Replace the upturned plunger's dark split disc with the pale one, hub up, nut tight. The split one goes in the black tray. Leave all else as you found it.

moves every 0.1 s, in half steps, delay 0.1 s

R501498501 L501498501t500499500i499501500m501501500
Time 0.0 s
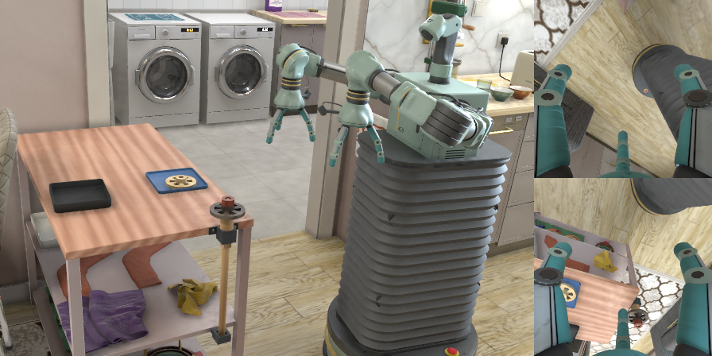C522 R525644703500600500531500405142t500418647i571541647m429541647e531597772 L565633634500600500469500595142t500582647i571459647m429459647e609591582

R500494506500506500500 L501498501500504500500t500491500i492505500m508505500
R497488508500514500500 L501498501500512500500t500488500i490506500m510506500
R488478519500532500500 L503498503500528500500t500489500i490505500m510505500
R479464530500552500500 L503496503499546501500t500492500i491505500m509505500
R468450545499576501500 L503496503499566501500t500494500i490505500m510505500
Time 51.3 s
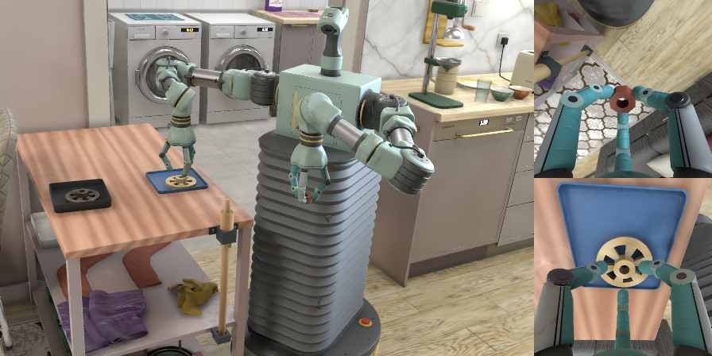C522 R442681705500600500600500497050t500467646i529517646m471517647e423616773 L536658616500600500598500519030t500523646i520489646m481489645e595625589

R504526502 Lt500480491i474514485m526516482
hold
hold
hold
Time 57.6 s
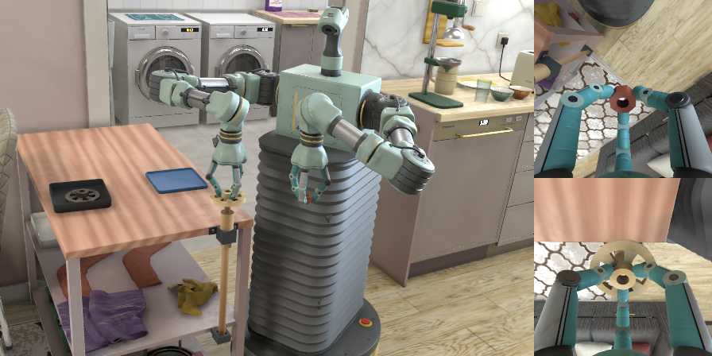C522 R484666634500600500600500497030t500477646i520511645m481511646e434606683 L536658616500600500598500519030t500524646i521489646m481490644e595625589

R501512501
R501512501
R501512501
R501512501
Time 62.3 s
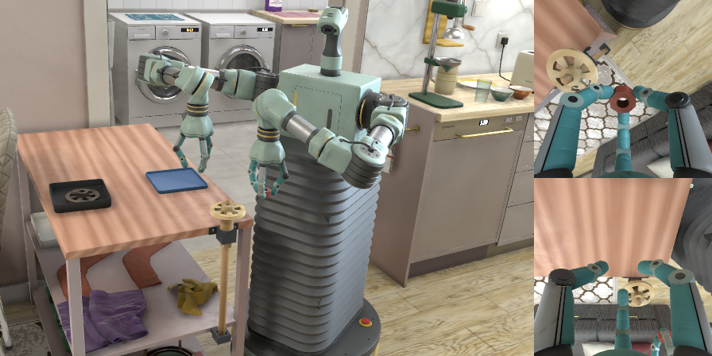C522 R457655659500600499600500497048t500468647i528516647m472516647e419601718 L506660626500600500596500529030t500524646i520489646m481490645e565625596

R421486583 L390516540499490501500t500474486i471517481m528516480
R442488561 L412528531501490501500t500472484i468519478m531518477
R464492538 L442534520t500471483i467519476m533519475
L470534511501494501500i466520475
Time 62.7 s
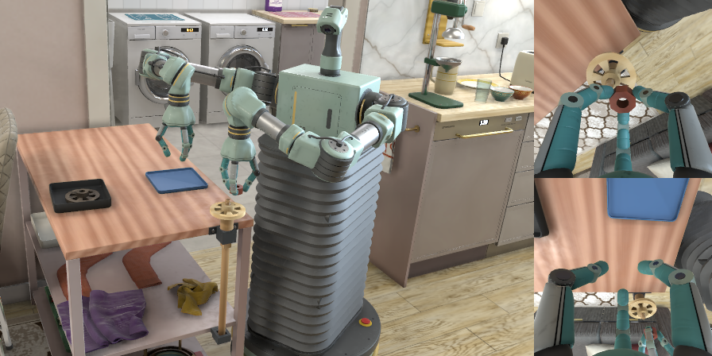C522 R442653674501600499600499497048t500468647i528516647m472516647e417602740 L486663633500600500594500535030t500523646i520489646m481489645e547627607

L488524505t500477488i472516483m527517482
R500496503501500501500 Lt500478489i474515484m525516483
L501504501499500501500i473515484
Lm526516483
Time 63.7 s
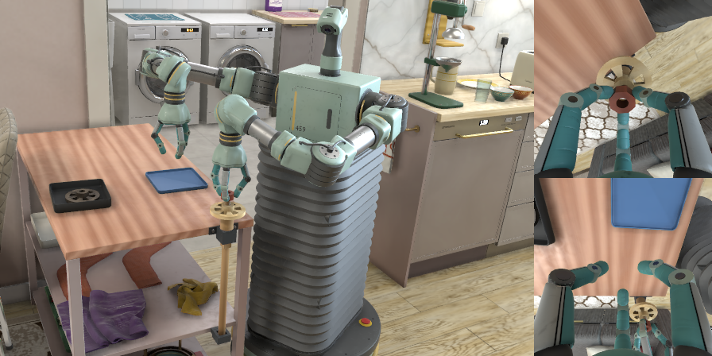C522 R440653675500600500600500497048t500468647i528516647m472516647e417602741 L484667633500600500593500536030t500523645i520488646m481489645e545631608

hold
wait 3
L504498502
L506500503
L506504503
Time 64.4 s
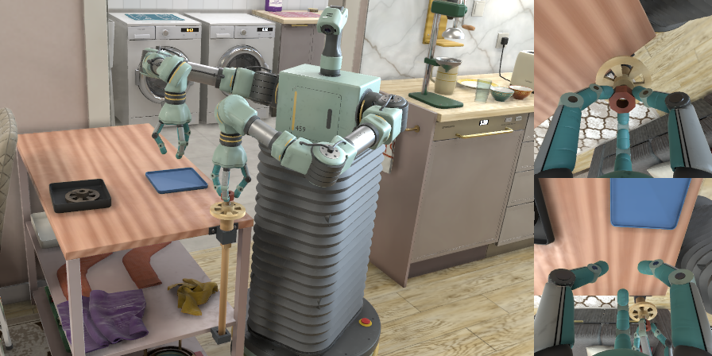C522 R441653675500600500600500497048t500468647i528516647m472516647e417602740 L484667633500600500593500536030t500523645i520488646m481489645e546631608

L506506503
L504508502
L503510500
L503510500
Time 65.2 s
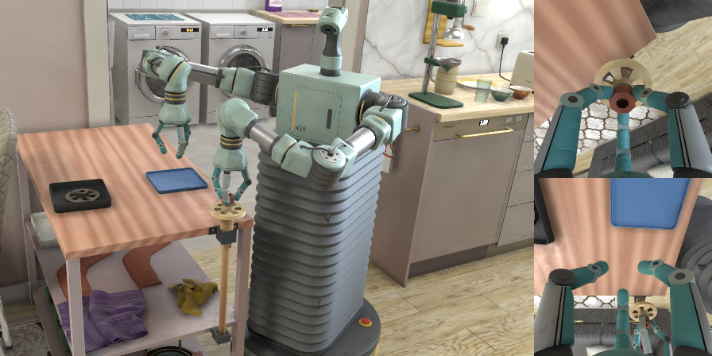C522 R441653675500600500600500497048t500468647i528516647m472516647e417602740 L484669633500600500593501536030t500523645i520488646m481489645e546633608

hold
hold
hold
hold
L503498500500516500500t500478489i473516483m526516482
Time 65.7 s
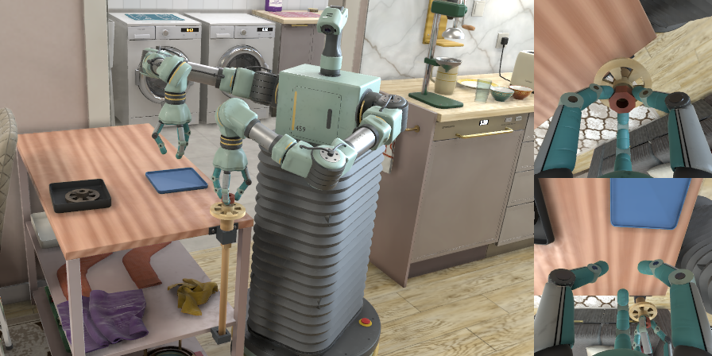C522 R441653675500600500600500497048t500468647i528516647m472516647e417602740 L484669633500600500593500536030t500523645i520488646m481489645e546633608

L503498500500534500500
L503498500500560500500
L503498500500582500500e508464488
L501498499500606500500
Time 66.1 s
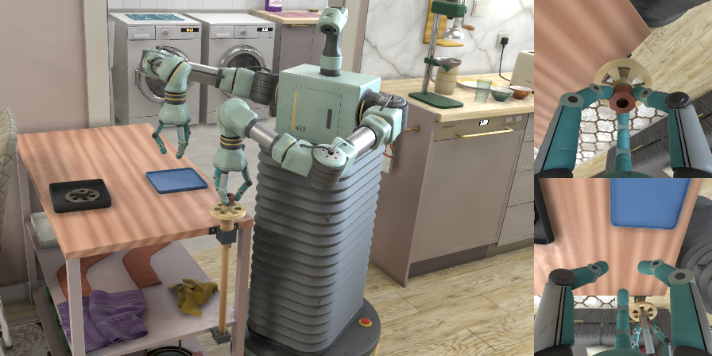C522 R441653675500600500600500497048t500468647i528516647m472516647e417602740 L484669634500600500598500518030t500523645i520488646m481489645e546632608

L501498499500626500500t500476488i472518481m529516480
L501498499500638500500t500477488i472517482m528515481
L503498500500644500500t500478489i473517483m527515482
L501498499499644501500
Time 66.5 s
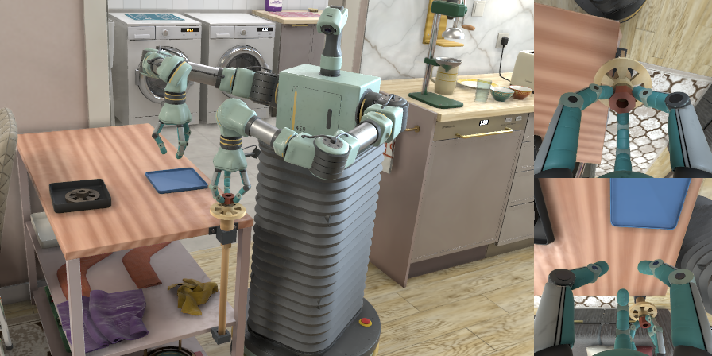C522 R441653675500600500600500497048t500468647i528516647m472516647e417602740 L484669633500600500589500455030t500523645i520488646m481489645e547625606

L501498499499646501500
L501498499499646501500t500475487i470519479m530517479
L503498500500646500500t500472484i466521475m533519474
L503498500500646500500t500469482i463522471m536521470
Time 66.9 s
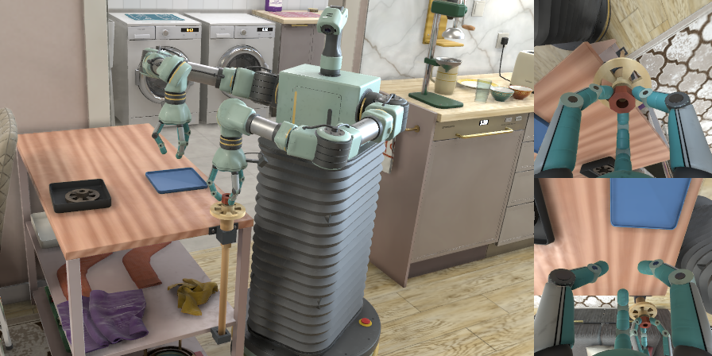C522 R441653675500600500600500497048t500468647i528516647m472516647e417602740 L484669633500600500532500405030t500523645i520488646m481489645e548618605

L503498500500648500500
L503498500499648501500m536520471
L501498501499648501500t500470482i464522472e496474504
L501498501499646501500
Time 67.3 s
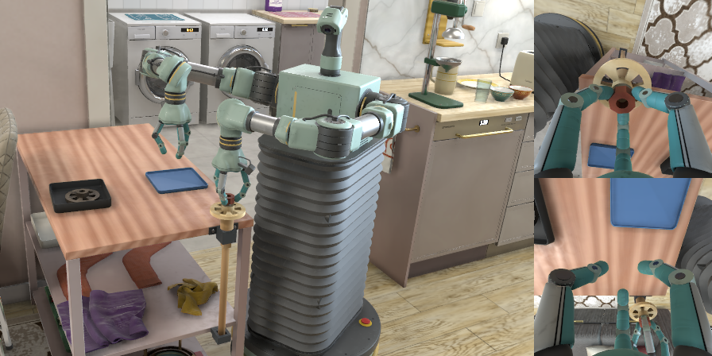C522 R441653675500600500600500497048t500468647i528516647m472516647e417602740 L484670633500600500456500410030t500522645i520488646m481489645e548612605

L501498501500646500500
L503498500500648500500t500473485i467521476m533519475
L503498500500648500500t500472484i466521474m534519473
L503498500499648501500t500471483i465522472m536520471
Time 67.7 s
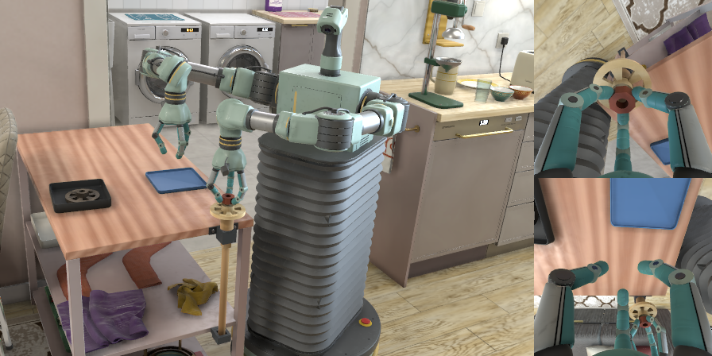C522 R441653675500600500600500497048t500468647i528516647m472516647e417602740 L484670634500600500406500467030t500523645i520488646m481489645e548608605

L504498502499648501500t500470483
L504498502499648501500i464522472
L504498502500646500500
L503498500500646500500
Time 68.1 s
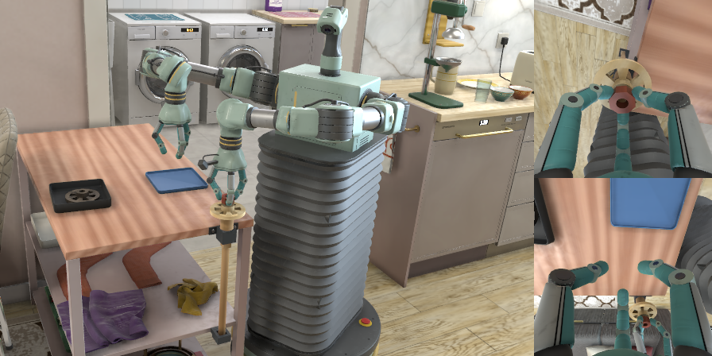C522 R441653675500600500600500497048t500468647i528516647m472516647e417602740 L484670634500600500410500543029t500523645i520489646m481489645e548603606

L503498500500646500500e498486504
L503498500500648500500t500475487i469519479m531517478
L503498500500648500500t500478489i472517482m528515481
L504498499500648500500t500475486i469519478m532517477
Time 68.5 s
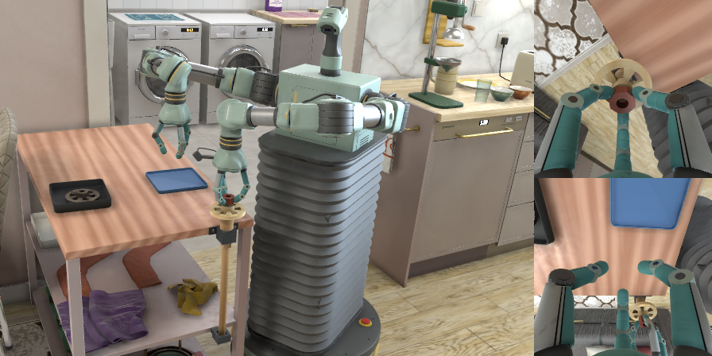C522 R441653675500600500600500497048t500468647i528516647m472516647e417602740 L484670634500600500465500594030t500523645i520488646m481489645e548599607

L504498499500648500500t500475487i470519479m531517478
L504498499500648500500t500477489i472517482m529516481
L503498500500648500500t500474486i468519478m532518477
L503498500500648500500t500471483i465521473m535519472
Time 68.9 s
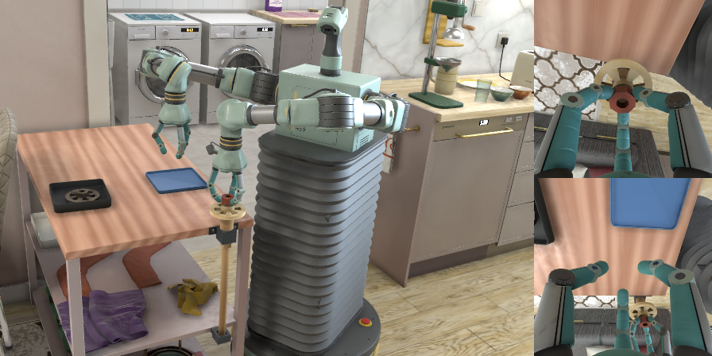C522 R441653675500600500600500497048t500468647i528516647m472516647e417602740 L484670634500600500541500591030t500523646i520489646m481489645e548596607

L503498500499642501500t500475487i470518480m530516479
L504498499499620501500t500479490i474516484m527514483
L503498500499592501500
L503498500500570500500
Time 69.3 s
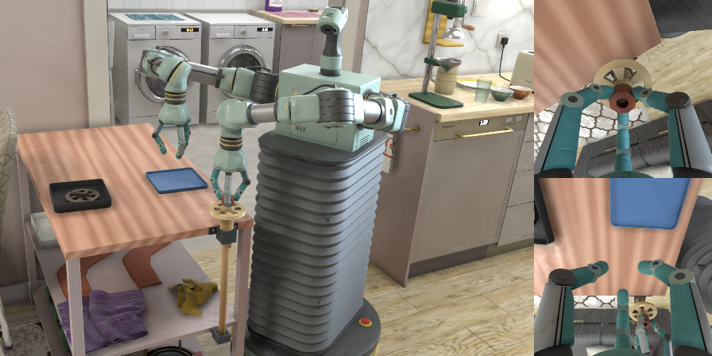C522 R441653675500600500600500497048t500468647i528516647m472516647e417602740 L484670633499600500591501542030t500523646i520489646m481489645e548594608

L504498502499560499500e491472517
L504498502499546499500e487446531
L503498500500530500500
L503498500500514500500
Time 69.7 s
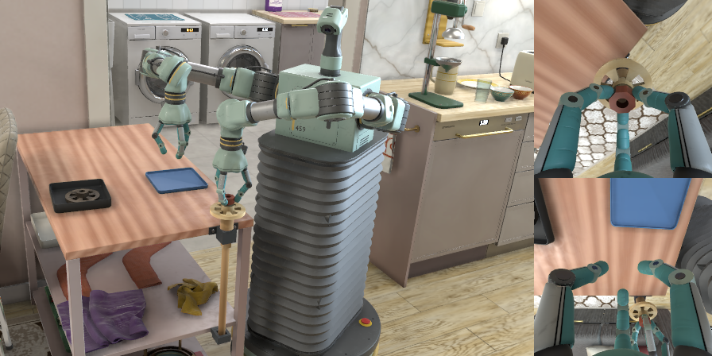C522 R441653675500600500600500497048t500468647i528516647m472516647e417602740 L484670634500600500599500511030t500523646i521489646m481489645e547590610

Lt500477489i471516482m528516481
Lt500479490i473515484m526515483
hold
hold
Lt500489496i486508494m514508493
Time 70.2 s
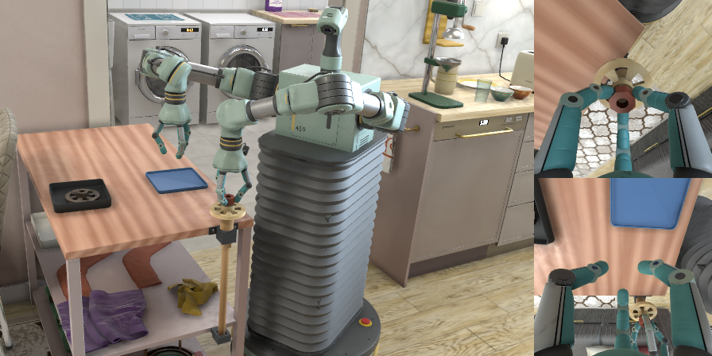C522 R441653675500600500600500497048t500468647i528516647m472516647e417602740 L484670634500600500600500508030t500523646i520489646m481489645e547586612

Lt500499500i499500500m501500500
Lt500501500i501499500m499499500
Lt500503500i502499500m498499500
Lt500504500i502499500m497499500
Li502499500m498499500
Lt500501500
Li502499500
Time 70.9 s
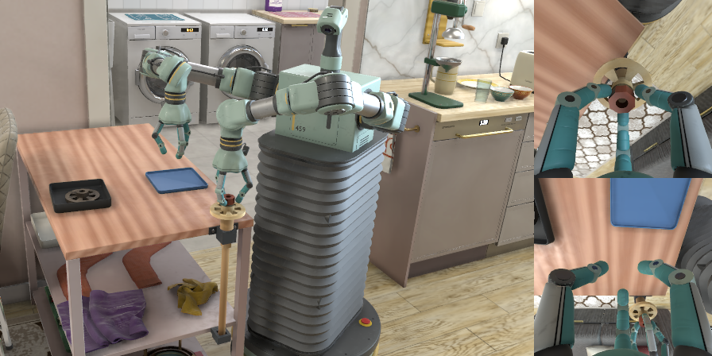C522 R441653675500600500600500497048t500468647i528516647m472516647e417602740 L484670633500600500600500508039t500528646i524486646m477487645e547586612

L503496500500486500500t500501500m498499501
L503496500500460500500t500502500i502499500m497498501
L503496500500424500500e498494504
L503498500500392500500
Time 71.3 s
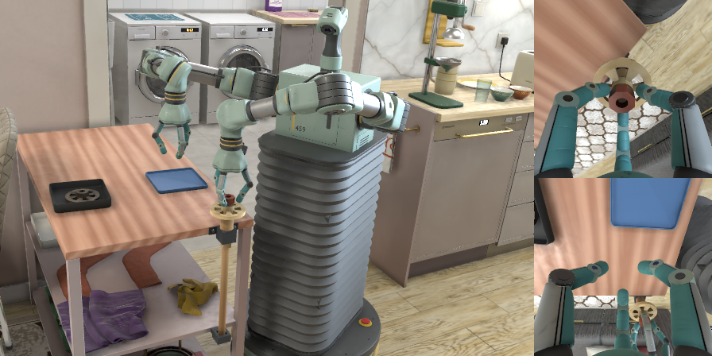C522 R441653675500600500600500497048t500468647i528516647m472516647e417602740 L484670633500600500598500518043t500529646i526485646m475486646e547586612

L503498500499368501500
L503498503499356501500t500501500
L503496503500350503500
L503496500501348501500
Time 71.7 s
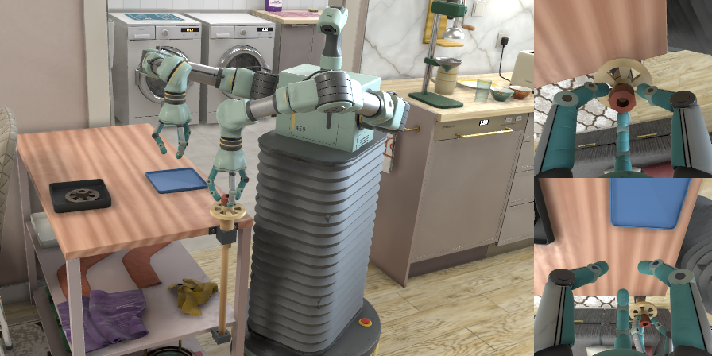C522 R441653675500600500600500497048t500468647i528516647m472516647e417602740 L484670633500600499565500576044t500530646i526485646m474485646e546585613

L503496500501346501500
L503498500501346501500
L501498501500346500500
L501498501500346500500
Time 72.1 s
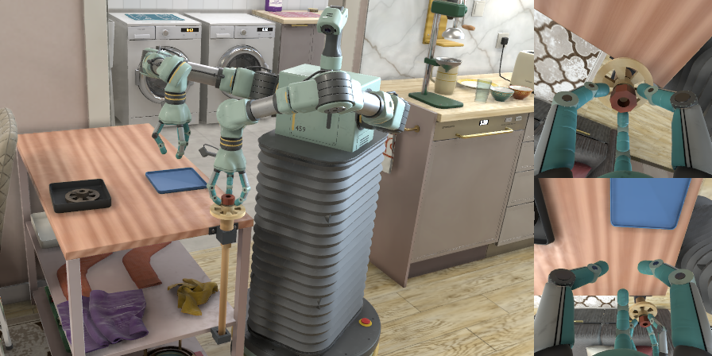C522 R441653675500600500600500497048t500468647i528516647m472516647e417602740 L484670633500600500490500600045t500531646i526485646m474485646e547585613

L503498503500346500500
L504498502500346500500
L504498502500346500500
L503496500500348500500
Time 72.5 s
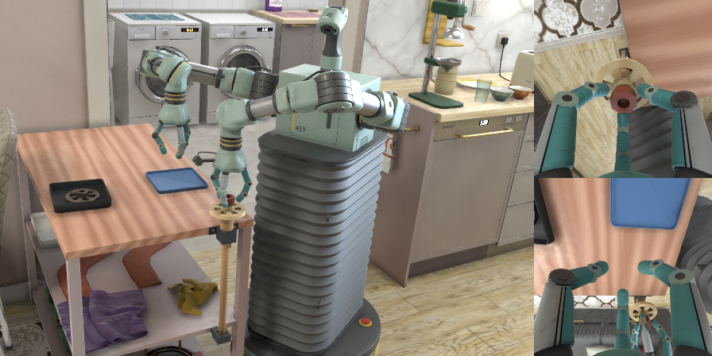C522 R441653675500600500600500497048t500468647i528516647m472516647e417602740 L484670634500600500421500561045t500531646i526485646m474485646e546585613

L503496500500346500500
L503496500499346501500
L503498500499346501500
L503498500499348501500
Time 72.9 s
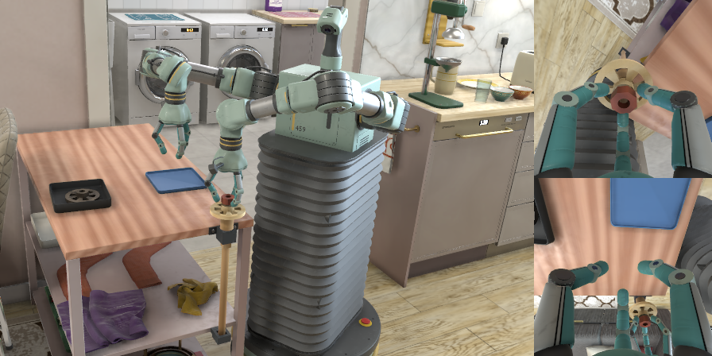C522 R441653675500600500600500497048t500468647i528516647m472516647e417602740 L484670633500600500401500485045t500531646i526485646m474485646e546585613

L503498500501348501500
L501498501501346501500
L501498501501346501500e496498504
L503498503500346500500
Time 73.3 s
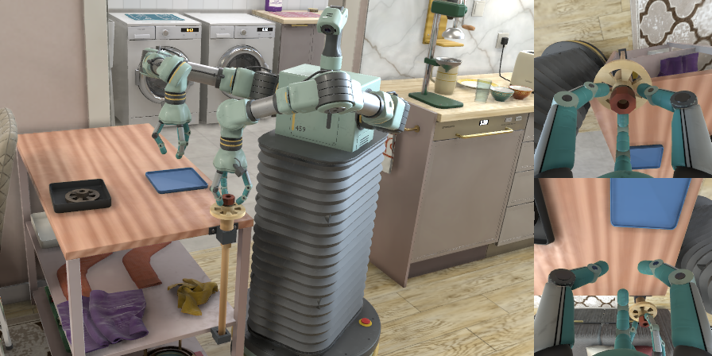C522 R441653675500600500600500497048t500468647i528516647m472516647e417602740 L484670633500600500443500418045t500531646i526485646m474485646e547585612

L503496500500346500500
L504496502500346500500
L503496500500346500500
L503498500500346500500
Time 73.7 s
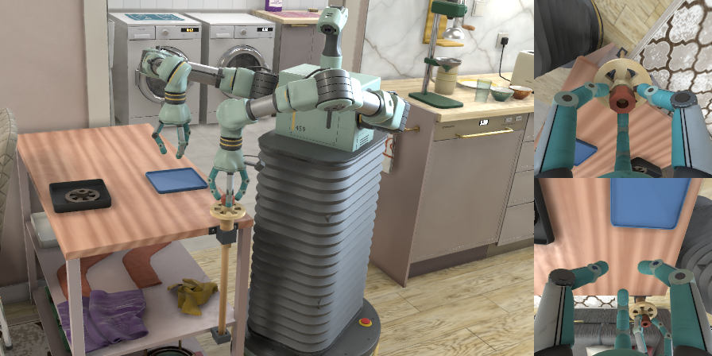C522 R441653675500600500600500497048t500468647i528516647m472516647e417602740 L484670633500600500521500402045t500531646i526485646m474485646e546584613

L503498500500348500500
L503498500500348500500
L501498501501366501500
L503498503500400500500e495494507
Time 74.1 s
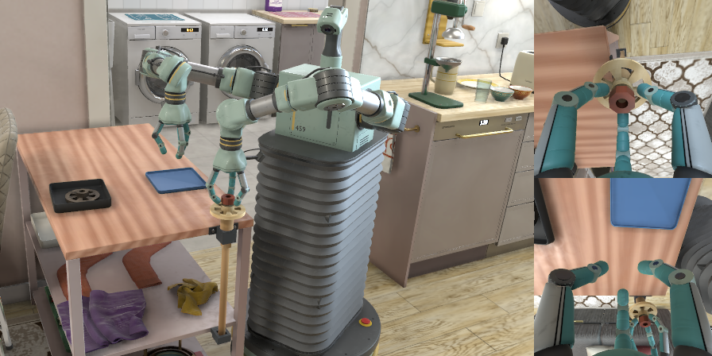C522 R441653675500600500600500497048t500468647i528516647m472516647e417602740 L484670633500600500585500447045t500531646i526485646m474485646e546583614

L504498507501436499500e482452543
L506498503500456500500e469416579
L503496500499464501500e466410593
L502494496499464501500e469428588
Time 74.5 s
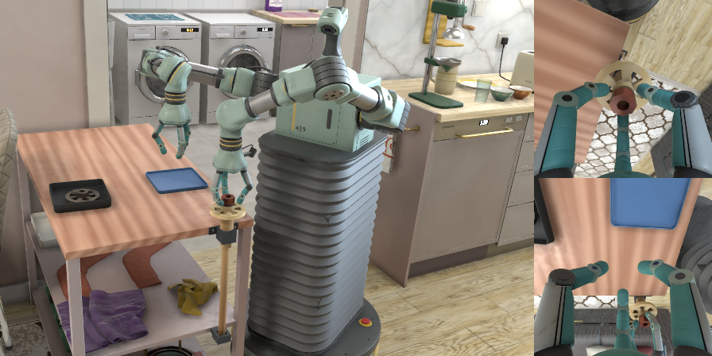C522 R441653675500600500600500497048t500468647i528516647m472516647e417602740 L484670634501600500599499484045t500531646i526485646m474485646e543574622

L502494496499466501500e471450575
L502496496500466503500e473462568
L501496499501468501500e473472562
L503498500500468500500e476478557
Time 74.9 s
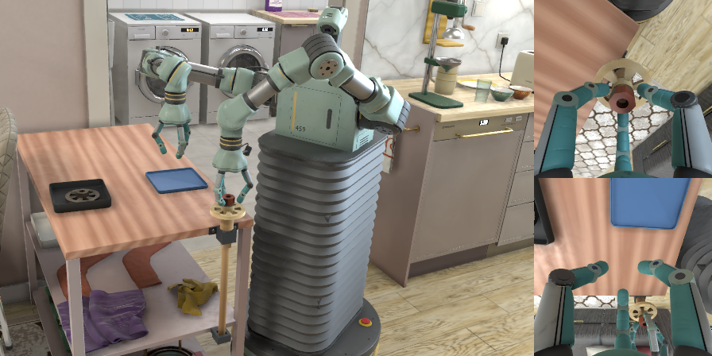C522 R441653675500600500600500497048t500468647i528516647m472516647e417602740 L484670633500600500600500503045t500531646i526485646m474485646e539566634

L501498501500476500500
L501496501499484501500
hold
hold
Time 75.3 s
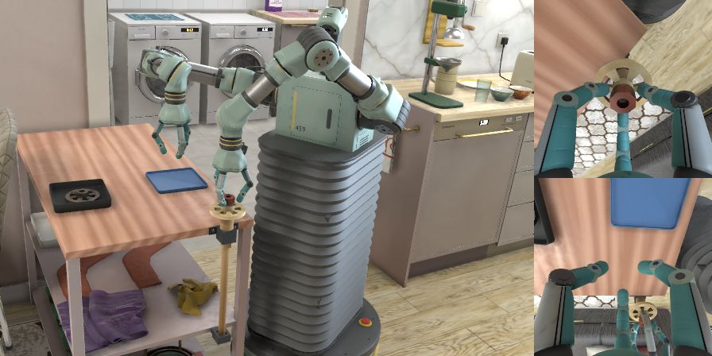C522 R441653675500600500600500497048t500468647i528516647m472516647e417602740 L484670634500600500599500513045t500531646i526485646m474485646e537564638

L503498500
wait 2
Lt500496500i496502500m503502500
hold
Lt500496500i496502500m503502500
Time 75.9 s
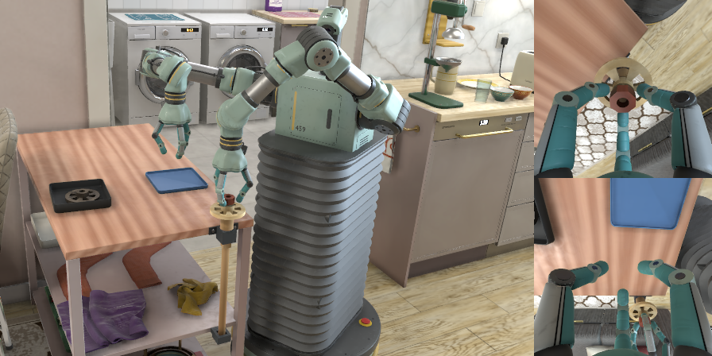C522 R441653675500600500600500497048t500468647i528516647m472516647e417602740 L484670633500600500599500514042t500529646i525486647m475486646e537564639

Lt500496500i496502500m504502500
Lt500496500i496502500
Lt500497499i495502498m503502499
Lt500489495i484509492m514508493
Lt500482491i476514486m523513487
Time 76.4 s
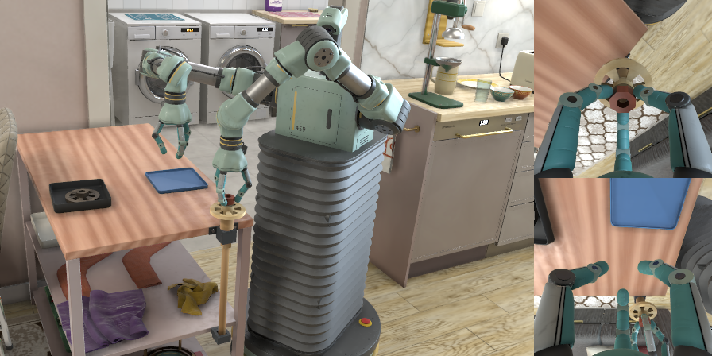C522 R441653675500600500600500497048t500468647i528516647m472516647e417602740 L484670634500600500599500514033t500525646i521488646m479488646e537564639

L503498500500518500500t500478489i472517482m527515483
L503496500500556500500m527515483
L503496500500596500500e520532439
L503496500500624500500e528548415
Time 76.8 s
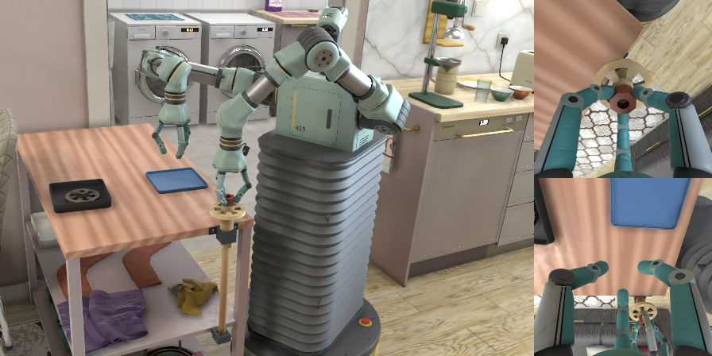C522 R441653675500600500600500497048t500468647i528516647m472516647e417602740 L484670634500600500600500499030t500523645i520489646m480489645e537564638

L503496500500638500500e531560404
L501496499500644500500
L501496499499646501500
L501496499499646501500
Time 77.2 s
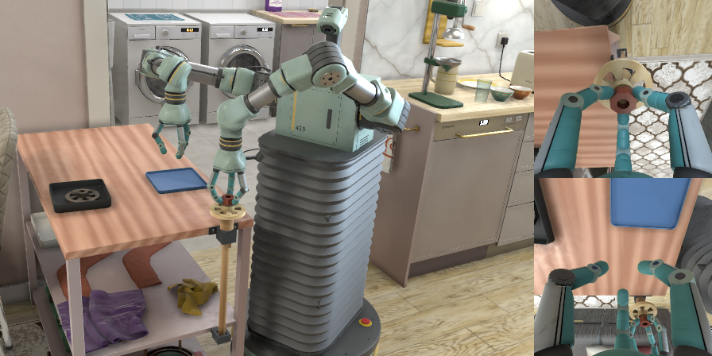C522 R441653675500600500600500497048t500468647i528516647m472516647e417602740 L484670634500600500575500433030t500523645i519489646m480489645e542571626

L503496500499646501500
L501498499500646500500
L501498499500648500500
L503496500500648500500
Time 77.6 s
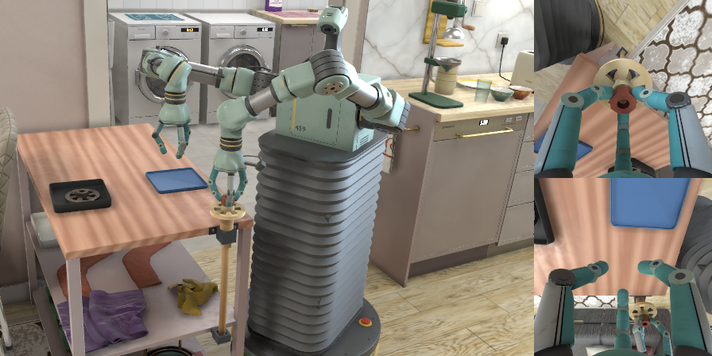C522 R441653675500600500600500497048t500468647i528516647m472516647e417602740 L484670633500600500507500400030t500523645i520489646m480489645e544575621

L503496500500648500500t500476487i470518479m531517479
L503498500499648501500t500477488i471517481m529516481
L501498501499648501500t500479490i474516483m527514483
L501498501499648501500i473516483m527515483
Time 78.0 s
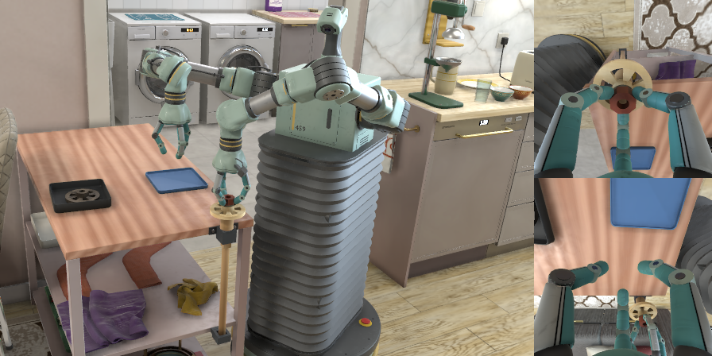C522 R441653675500600500600500497048t500468647i528516647m472516647e417602740 L484671633500600500435500424030t500523645i519489645m480489645e544578618

L501496501499646499500
L503498500499646499500
L503498500500646500500
L503498500500648500500
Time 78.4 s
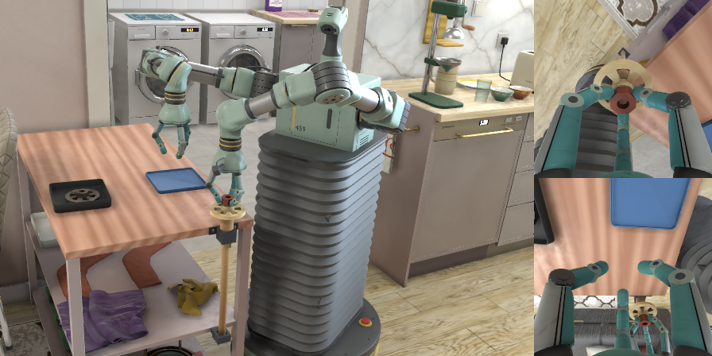C522 R441653675500600500600500497048t500468647i528516647m472516647e417602740 L484671633500600500400500501030t500523645i519489646m480489645e545580616

L503498500500648500500
L503498500499648501500
L503498500499648501500
L503498500500648500500
